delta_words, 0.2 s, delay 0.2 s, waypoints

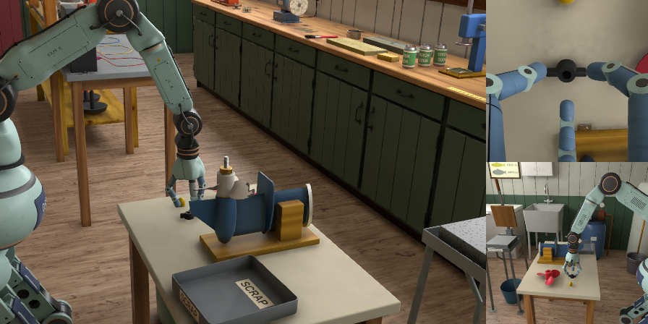R -134 752 1580, 1 100 1, 98 -1 -17, 49, tips 0 -33 146, 28 16 147, -28 16 147. Base. Camera 796, 1 36 93, 100 -3 0

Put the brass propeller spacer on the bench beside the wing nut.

R up 90 tipaway 0 open 1t500500500i500500500m499500500 B500500500
